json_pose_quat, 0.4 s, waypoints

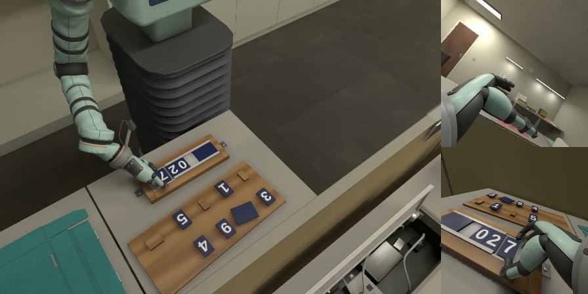R 336 -260 18, 1 53 -85, 100 -2 0, 27, tips 13 13 91, 14 67 92, 5 38 53. L 465 229 489, 44 -90 3, -85 -42 -30, 81, tips 13 10 103, 18 -89 104, 3 -89 105. Base. Camera 824 -426 798, -48 37 -80, 60 80 0
{"right": {"position": [0.336, -0.260, 0.018], "rotation": [0.193, -0.685, -0.674, -0.197], "gripper": 0.027, "thumb": [0.013, 0.013, 0.091], "index": [0.014, 0.067, 0.092], "middle": [0.005, 0.038, 0.053]}, "left": {"position": [0.465, 0.229, 0.489], "rotation": [0.283, 0.527, -0.456, 0.659], "gripper": 0.081, "thumb": [0.013, 0.010, 0.103], "index": [0.018, -0.089, 0.104], "middle": [0.003, -0.089, 0.105]}, "base": [0.000, 0.000, 0.000]}

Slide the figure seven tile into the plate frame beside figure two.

{"right": {"position": [0.338, -0.260, 0.018], "gripper": 0.030, "thumb": [0.012, 0.011, 0.091], "index": [0.014, 0.070, 0.092]}, "left": {"position": [0.464, 0.229, 0.489]}}
